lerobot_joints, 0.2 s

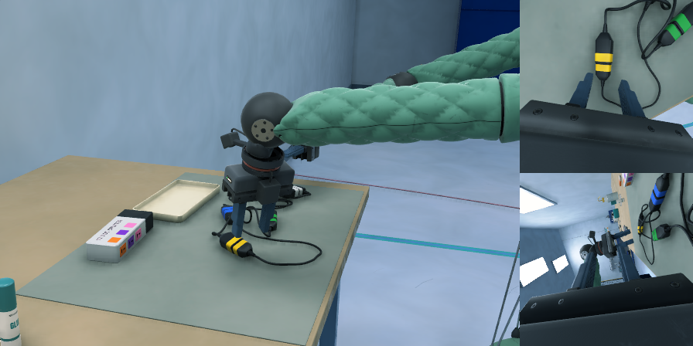R joints 67 -6 -86 75 -42 -2 18, 726 553 142, 19 98 0, 0 0 -100, 36. L joints 51 82 -56 78 -82 73 -50, 702 836 60, 19 -17 -97, -66 -75 0, 43. Torso joints 681. Camera 370 1745 458, 31 -90 -29, -94 -34 2
{"right_j1.pos": 66.7, "right_j2.pos": -6.3, "right_j3.pos": -86.3, "right_j4.pos": 74.9, "right_j5.pos": -42.3, "right_j6.pos": -1.8, "right_j7.pos": 18.1, "right_grip.pos": 33, "left_j1.pos": 50.8, "left_j2.pos": 82.5, "left_j3.pos": -56.3, "left_j4.pos": 77.9, "left_j5.pos": -82.5, "left_j6.pos": 73.3, "left_j7.pos": -49.7, "left_grip.pos": 39, "t1.pos": 681.1}

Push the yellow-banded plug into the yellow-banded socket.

{"right_j1.pos": 71.1, "right_j2.pos": -4.0, "right_j3.pos": -89.7, "right_j4.pos": 80.0, "right_j5.pos": -39.2, "right_j6.pos": -5.7, "right_j7.pos": 20.2, "right_grip.pos": 33, "left_j1.pos": 51.7, "left_j2.pos": 85.6, "left_j3.pos": -55.1, "left_j4.pos": 82.4, "left_j5.pos": -81.5, "left_j6.pos": 75.5, "left_j7.pos": -47.4, "left_grip.pos": 39, "t1.pos": 680.9}
